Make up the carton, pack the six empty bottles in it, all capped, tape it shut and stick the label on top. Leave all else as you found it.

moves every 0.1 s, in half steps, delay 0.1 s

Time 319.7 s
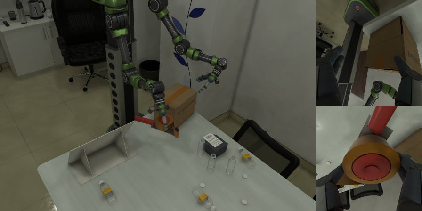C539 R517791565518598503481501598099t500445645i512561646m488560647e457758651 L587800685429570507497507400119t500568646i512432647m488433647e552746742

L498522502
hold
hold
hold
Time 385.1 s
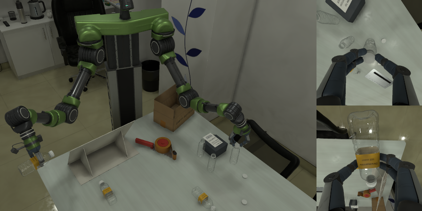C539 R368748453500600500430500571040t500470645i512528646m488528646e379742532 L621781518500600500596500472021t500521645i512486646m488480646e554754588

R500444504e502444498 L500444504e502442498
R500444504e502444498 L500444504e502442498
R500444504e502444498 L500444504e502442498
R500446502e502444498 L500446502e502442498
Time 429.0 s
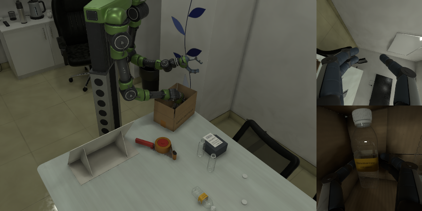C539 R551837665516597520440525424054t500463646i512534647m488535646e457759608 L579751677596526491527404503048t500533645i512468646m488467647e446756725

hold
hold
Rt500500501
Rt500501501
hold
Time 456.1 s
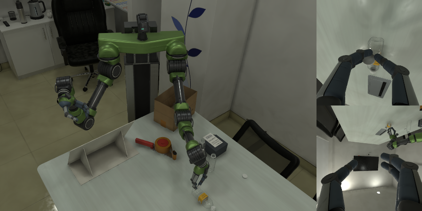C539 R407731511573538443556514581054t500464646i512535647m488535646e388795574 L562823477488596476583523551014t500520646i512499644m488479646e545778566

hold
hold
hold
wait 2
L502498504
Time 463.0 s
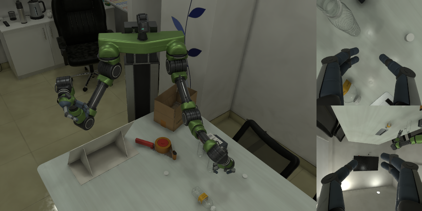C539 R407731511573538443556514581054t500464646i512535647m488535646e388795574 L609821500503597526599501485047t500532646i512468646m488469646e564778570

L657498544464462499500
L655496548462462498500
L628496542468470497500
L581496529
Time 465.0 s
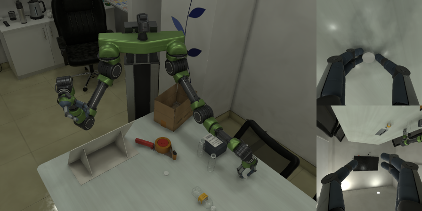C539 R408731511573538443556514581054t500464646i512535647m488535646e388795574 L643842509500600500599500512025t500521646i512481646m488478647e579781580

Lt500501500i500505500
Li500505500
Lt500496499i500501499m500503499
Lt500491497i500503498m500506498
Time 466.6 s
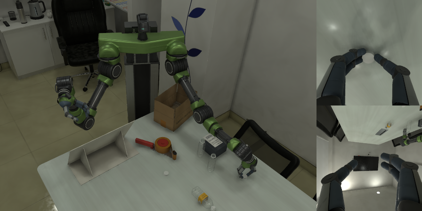C539 R408731511573538443556514581054t500464646i512535647m488535646e388795574 L643841509500600500599500513021t500519644i512484646m488478646e579782580

L500422504
L498434504
L498460504
hold
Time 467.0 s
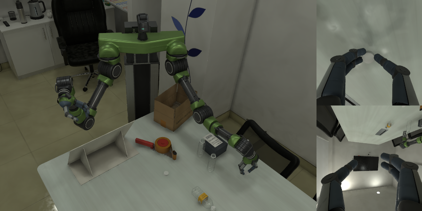C539 R408731511573538443556514581054t500464646i512535647m488535646e388795574 L643831510500600499599500513021t500519644i512484646m488478646e579782581

hold
hold
hold
R500496504 L500496502
R500490504e502492500 L500490502e500486496
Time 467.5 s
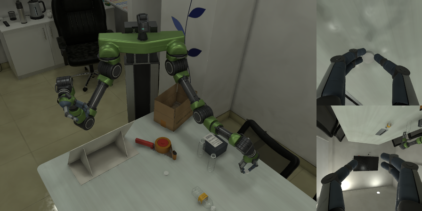C539 R408731511573538443556514581054t500464646i512535647m488535646e388795574 L643830510500600500599500512021t500519644i512484646m488478646e579782580

R500480502e502482500 L500480502e500476496
R498468502e504470500 L498468502e500464498
R498458502e504460500 L498456502e500454498
R498446504e502450498 L498446502e500446496
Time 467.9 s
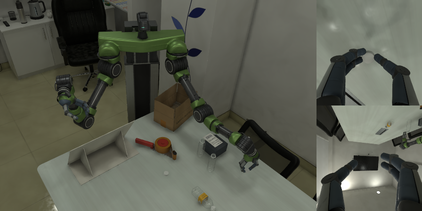C539 R408726511573538443556514581054t500464646i512535647m488535646e388791574 L643825509500600500599500512021t500519644i512484646m488478646e579778580

R500436504e499440494 L498436502e502440496
R500432502e499436492 L500432502e502438496
R500434502e499436492 L500432502e502438496
R500442502e502444498 L500440502e502440496
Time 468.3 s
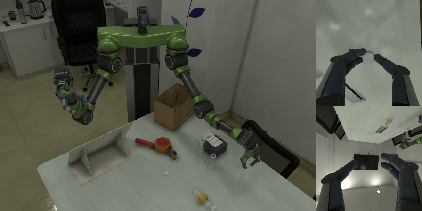C539 R408715511573538443556514581054t500464646i512535647m488535646e387781573 L643815509500600499599500512021t500519644i512484646m488478646e579769580

R500444502e502446500 L498444504e500442498
R500444502e504446500 L498444504e500440498
R498442502e502444500 L498442504e500438498
R498440504e502442500 L500440502e500436496
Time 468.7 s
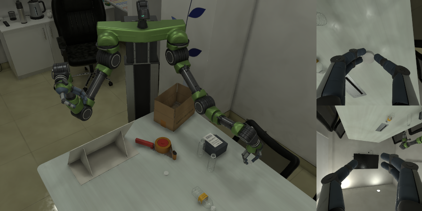C539 R408707511573538443556514581054t500464646i512535647m488535646e387772573 L643807510500600500599500512021t500519644i512484646m488478646e579760580

R498440504e502442498 L500440502e502436496
R500442504e502444498 L500442502e502438496
R500444502e504446498 L498444502e500440496
R500444502e504446498 L498442502e500440498
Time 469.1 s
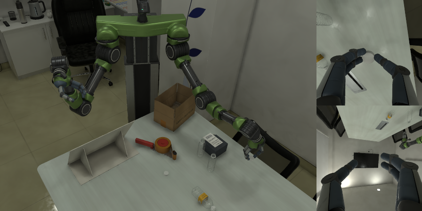C539 R408698511573538443556514581054t500464646i512535647m488535646e387763573 L643798509500600500599500512021t500519644i512484646m488478646e579751580

R500444502e504446500 L498444502t500492498m500510497e500440498
R500442502e504444500 L500442502e500440498
R500442504e502444498 L500442504e500440498
R500444504e504446500 L500444504e502440498
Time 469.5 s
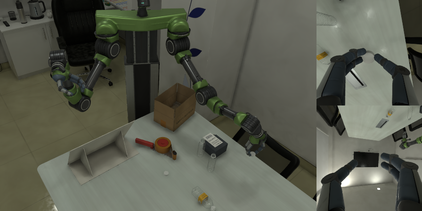C539 R408689511573538443556514581054t500464646i512535647m488535646e387754573 L643789509500600499599500512021t500520645i512484646m488479646e579742580

R498446504e504446500 L500444504e500440498
R498444502e502444500 L498444502e500438496
R498444502e504446500 L498444502e500438496
R500440502e504442498 L498440502e500438496
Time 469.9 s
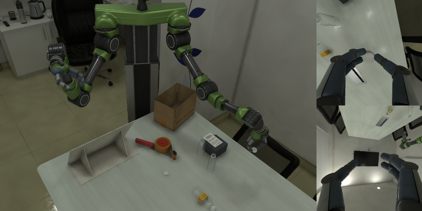C539 R408680511573538443556514581054t500464646i512535647m488535646e387745573 L643780509500600500599500512021t500520645i512484646m488479646e579733580

R500440502e504444498 L500440502e500438496
R500442504e504444498 L500442504e502438496
R500444504e504446500 L500444504e502440496
R500450504e506450503 L498448504e500440498
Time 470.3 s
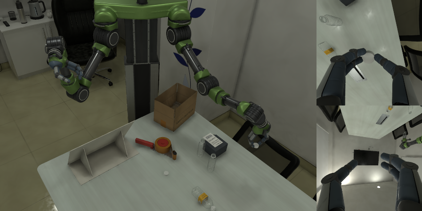C539 R408671511573538443556514581054t500464646i512535647m488535646e387736573 L643771509500600500599500512021t500520645i512484646m488479646e579723580

R498458502e509456507 L498456502e500442498
R498468502e509468505 L498466502e500452496
R498480502
hold
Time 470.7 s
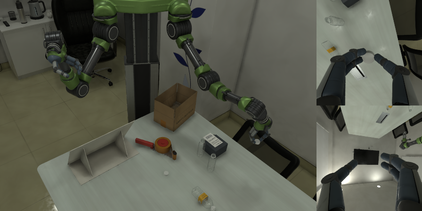C539 R408665511573538443556514581054t500464646i512535647m488535646e388730575 L643765509500600500599500513021t500520645i512484646m488479646e579716581

hold
L494498503
R500496504 L460516504502500500500
L422538507504498502500
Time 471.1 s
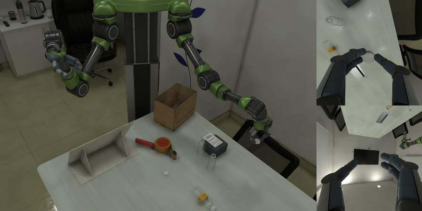C539 R408665511573538443556514581054t500464646i512535647m488535646e388729574 L641765509500600500599500513021t500520645i512484646m488479646e578717581

L390556510
L377562511504498502500
L373562514
L371562516
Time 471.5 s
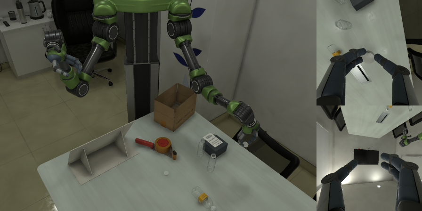C539 R408665511573538443556514581054t500464646i512535647m488535646e387729574 L623775511500600502599500513021t500520645i512484646m488479646e567728585

L371560520500500500500
L371560522
L374558524498502498500
L380554523496504498500
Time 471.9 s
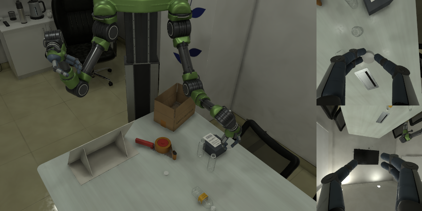C539 R408665511573538443556514581054t500464646i512535647m488535646e388729574 L602785514500600502599500513021t500520645i512484646m488479646e556739592

L413538518
L451520513
hold
L498502502500500502500
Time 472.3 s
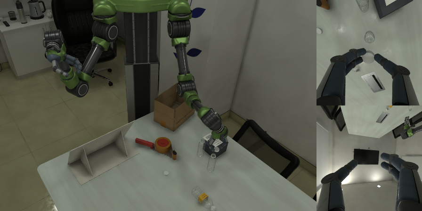C539 R407665511573538443556514581054t500464646i512535647m488535646e388729574 L591790516501600500599499512021t500520645i512484646m488479646e550744597

L502500502
hold
L501506506506500501500
L501522510516500503500
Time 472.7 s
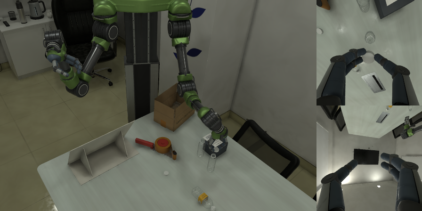C539 R408665511573538443556514581054t500464646i512535647m488535646e388729574 L591790516500600501599500512021t500520645i512484646m488479646e550744597

L503538512526500504500
L503550514533500505500
L503552514533500505500
L503554516535500505500
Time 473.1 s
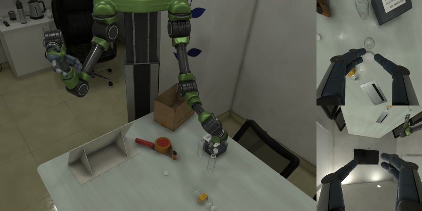C539 R407665511573538443556514581054t500464646i512535647m488535646e388729574 L591797518498599517599500512021t500520645i512484646m488479646e552739590

L503548516528500503500
L501538512
L501528508t500492498i500505498m500510496
L501518506
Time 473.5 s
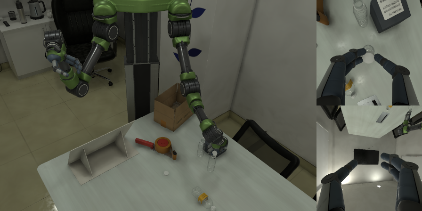C539 R407665511573538443556514581054t500464646i512535647m488535646e388729574 L592804520496596529599500512021t500520645i512484646m488479646e553733584

L501510506
L501504508
L499502508
L499500510
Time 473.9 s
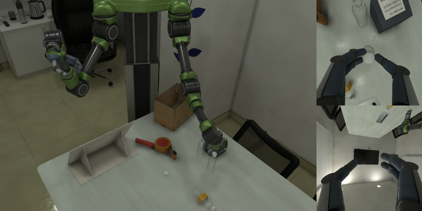C539 R407665511573538443556514581054t500464646i512535647m488535646e387729574 L592806520497596529599500512021t500520645i512485645m488479646e553733584

L499500512492500499500
L499502514476500496500
L499504516461500496500
L499504516451500494500
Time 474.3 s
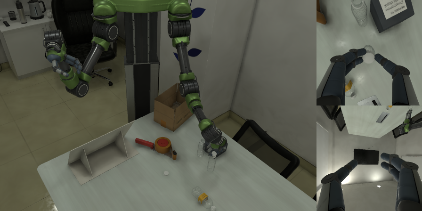C539 R407665511573538443556514582054t500464646i512535647m488535646e387729574 L591807522498599516599500512021t500520645i512485645m488479646e552740592

L499504514457500494500i500504499m500509497
L501504508472500497500
L500504502t500491497
L502504498
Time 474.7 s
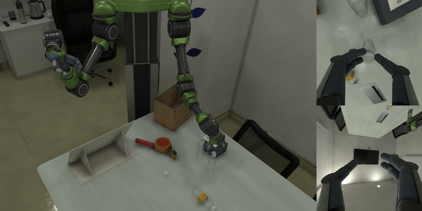C539 R407665511573538443556514581054t500464646i512535647m488535646e388729574 L591807523500600500599500512021t500520645i512485646m488479646e549748603

hold
L500502500
L500500502
hold
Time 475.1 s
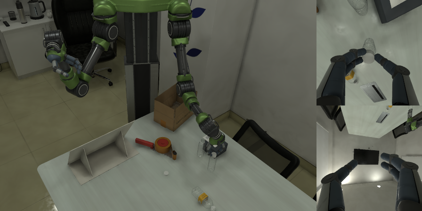C539 R407665511573538443556514581054t500464646i512535647m488535646e388729574 L591808522500600500599500512021t500520645i512485646m488479646e549748603

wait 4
L502502502
hold
hold
Lt500490497i500505498m500511497
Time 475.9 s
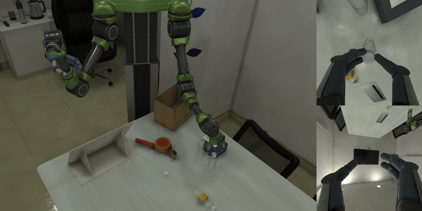C539 R407665511573538443556514581054t500464646i512535647m488535646e388729574 L592808522500600500599500512021t500520645i512485646m488479646e549748603

Lt500488496i500506498m500512497
Lt500487495i500507497m500513496
Li500507498
L500502502500506500500
L502502502500544500500t500488496
L504504502500588500500
L506504503500622500500
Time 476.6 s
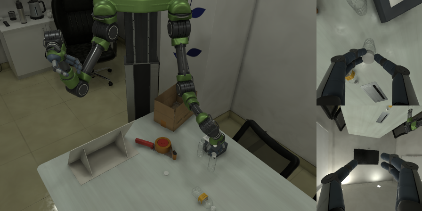C539 R407665511573538443556514581054t500464646i512535647m488535646e388729574 L592808522500600500600500494020t500519645i512486645m488479646e549749606

L506502501500630500500
L506502501498598498500
L506500499498558498500
L504494502
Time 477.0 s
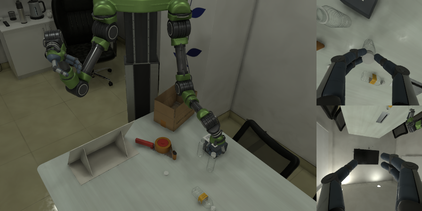C539 R407665511573538443556514581054t500464646i512535647m488535646e388729574 L592808522500600501580500440020t500519645i512486645m488479646e548753613

L502480502
L502460502
R506502503504502496500t500496500i500505500m500504500 L498440502498496504500t500492498i500502499m500511497
R532518499518510474500t500494500i500506500m500506500 L480434504496476520500
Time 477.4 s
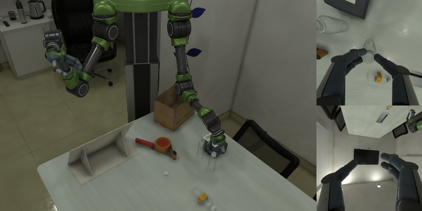C539 R408665511573538443556514581054t500464646i512535647m488535646e388729574 L592805522500600500578500437020t500519645i512486645m488479646e548753614

R565538490535520449500i500506500 L460440506492454539500
R593556481549528427500 L444448507489436555500i500503499m500510497
R606566476557532416500 L438452506488428563500t500490497i500504499m500512496
R608568476558534414500 L436452506488426567500t500489496i500506498m500513496
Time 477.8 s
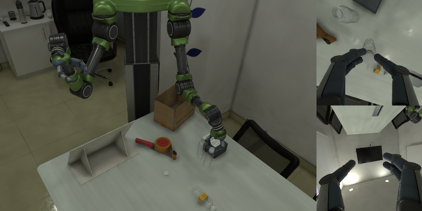C539 R420672508576526441564475572065t500458646i512541647m488540646e399736575 L584794522476597491590519462020t500520645i512485646m488479646e550752613

R608568478558534412500 L436452508486426568500t500487495i500507498m500514495
R607566480556532414500 L435454510488426567500
R605566482556532414500 L435454510488426567500m500515495
R603564482558532416500 L434454508488428569500
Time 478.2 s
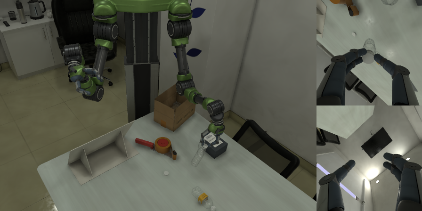C539 R437683504573509433551427546066t500458646i512541647m488541646e413744582 L573787523451581469586551497019t500519645i512486646m488479646e550754617

R597560485557530420500 L438458508490432565500
R569542490543522444500 L456470506494452547500
R538524496523512468500 L474482504496474526500
L490492503499490510500t500490497i500505499m500513496
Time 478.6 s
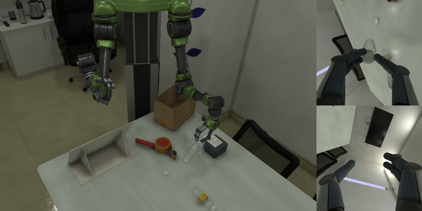C539 R449690501566502425526405520066t500458646i512541647m488541646e421748587 L565781523442564450566573517019t500519645i512486646m488479646e548756623

Lt500492498i500503499m500512496
hold
hold
Lm500511497
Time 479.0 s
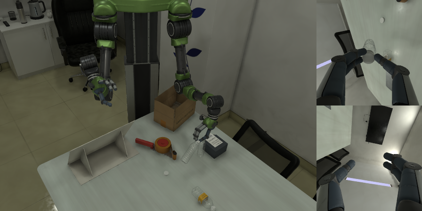C539 R450691501565502424523404518066t500458646i512541647m488541646e422749588 L564781523442563448564575519020t500520645i512486646m488479646e548756623

hold
R498496502
hold
hold
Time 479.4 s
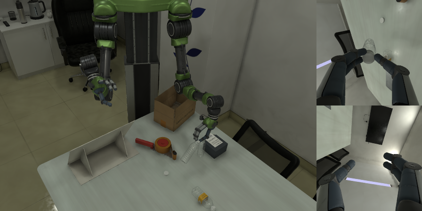C539 R450691501565502424523404518066t500458646i512541647m488541646e422749587 L565781523442563448564575519020t500520645i512486646m488479646e548756623

hold
hold
R528518497520510478500 L478484502496478522500
R558540495540518454500 L456470504494456543500
R586554492558526436500 L440460506493440559500
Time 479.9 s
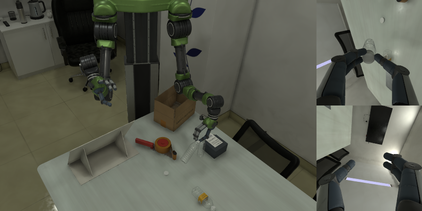C539 R451692500563502423518403513066t500458646i512541647m488541646e423749588 L563779523442559445559578521020t500520645i512486646m488479646e547757625

R594556493566530430500 L434456506494434565500t500490497m500512496
R598556493572532431500 L434454504496434569500t500489496i500505498m500513496
R598556493576532433500 L432452504497434571500t500487495i500506498m500514495
R598554493580532436500 L434452502499436570500i500507498m500515495
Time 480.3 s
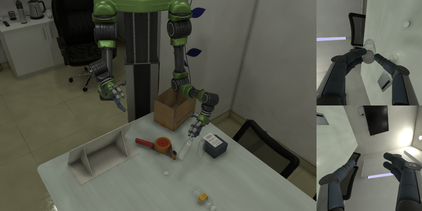C539 R468702498550511414475407473066t500458646i512541647m488541646e431750590 L552771523451535420512593534020t500519645i512486646m488479646e541759636

R598554495583530440500 L434452502499436570500
R598552499587530446500 L434450502499438572500
R601550503590530451500 L436450502501438572500
R599546507595530459500 L438450504501440574500
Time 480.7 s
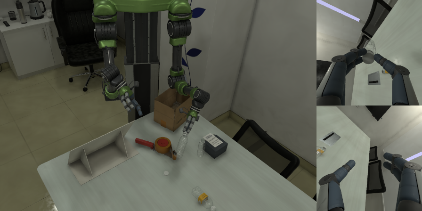C539 R484712497543537417442441444066t500458646i512541647m488541646e437747586 L541763522471519406464589529019t500519645i512486646m488479646e535760648

R597544511597528465500 L440452504501440576500
R592540514602528470500 L442452505501442578500
R586538516602526476500 L442452507499444580500
R576532519605526482500 L444452507497448581500
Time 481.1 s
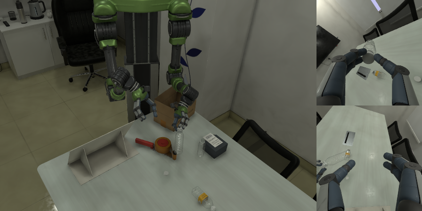C539 R500719499541569440425488435066t500458646i512541647m488541646e445740578 L533755522497514401424564511019t500519645i512486646m488479646e534760658

R570530522607524486500 L445452509493450581500
R560528523610524490500 L447452509490454583500
R554530521610524490500 L449452509486458586500
R544536518610524490500 L449452509480464586500t500489496i500505498m500514495
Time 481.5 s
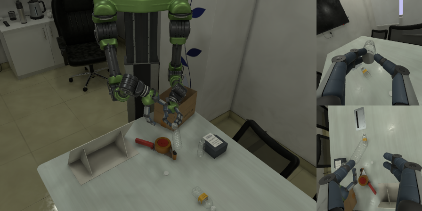C539 R510725502541588478418525448066t500458646i512541647m488541646e449731569 L526748523516514402405529488019t500519645i512486646m488479646e537759663

R536540515606522490500 L453456508478470582500t500491497i500504498m500513496
R521530510578516493500 L463468507481480560500t500492498i500503499m500512496
R511516507 L478480506
hold
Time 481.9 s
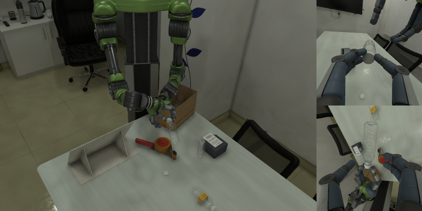C539 R516730505545586522416550478066t500458646i512541647m488541646e450726564 L519742524527513405405487472020t500520645i512486646m488479646e539759664

Lm500511496
L498498504498500500500t500491497
hold
hold
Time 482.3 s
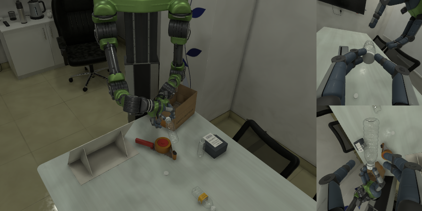C539 R516731505546585524416551481066t500458646i512541647m488541646e450726564 L519741524527512405406484471020t500520645i512486646m488479646e540759664

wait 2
R498498502
R498500502 L498496502
L496496502
hold
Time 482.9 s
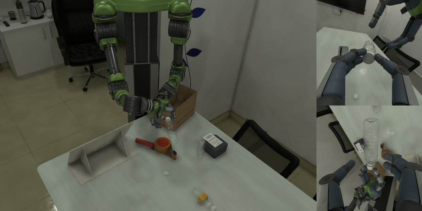C539 R516731505546586524416551481066t500458646i512541647m488541646e450726564 L518741524527512405406484471020t500520645i512486646m488479646e540759664

hold
R498498502
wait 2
R509528507506506501500
R519556510513510505500t500504500i500496500m500496500
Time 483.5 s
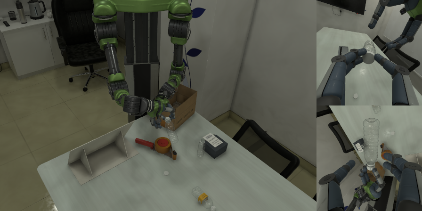C539 R516731505546585524416551481066t500458646i512541647m488541646e450726564 L518741524527512405406484471020t500520645i512486646m488479646e540759664

R528570516513510505500t500505500i500495500m500495500
R528562516t500505500i500495500
R521544514t500505500i500495500m500495500
R513526511t500505500i500495500m500495500
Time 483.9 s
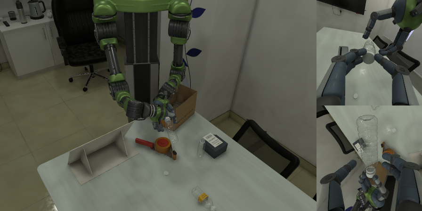C539 R520741507545585527414550488057t500463646i512537647m488536646e451730567 L518741524527512405406484471020t500520645i512486646m488479646e540759664

Rt500505500i500495500m500495500
R500504504t500505500i500495500m500495500
Rt500505500i500495500m500496500
Rt500505500i500495500m500496500
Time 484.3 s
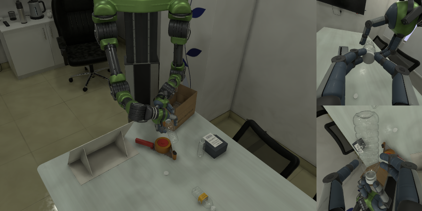C539 R521744508545585527414550488045t500468646i512531647m488531646e451730568 L518741524527512405406484471020t500520645i512486646m488479646e540759664

Rt500505500i500495500m500496500
Rt500500499i500499500m500496500
Rt500506498i500495499
Rt500513496i500490497m500492498
